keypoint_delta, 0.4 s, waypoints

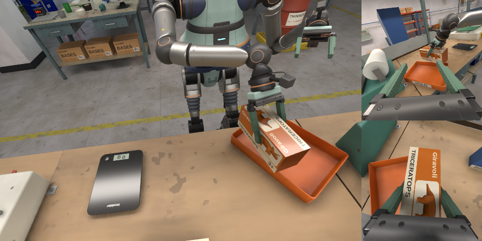R 226 428 307, 18 80 -58, -95 -1 -31, 74. L 414 316 546, -44 16 -88, -88 13 46, 80. Camera 1377, -7 74 67, 100 10 0

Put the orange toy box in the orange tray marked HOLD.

R565552510512499519531500497 L500500500
